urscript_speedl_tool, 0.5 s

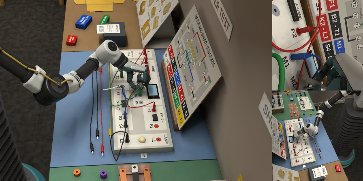R 60 1069 1118, 26 82 -51, 93 -8 36, 0, tips 17 36 106, 19 56 108, 7 45 62, -10 44 56, -22 42 51. Base. Camera 1131, 2 69 72, 100 -3 0

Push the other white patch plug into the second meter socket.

speedl(in_tool([-0.001, 0.008, 0.006, 0.00, 0.00, 0.00]), a=5)
rq_move(254)
set_thumb([0.000, 0.000, 0.000])
set_index([0.000, 0.000, 0.000])
set_middle([0.000, 0.000, 0.000])
set_ring([0.000, 0.000, 0.000])
set_little([0.000, 0.000, 0.000])
set_base([0.000, 0.000, 0.000])
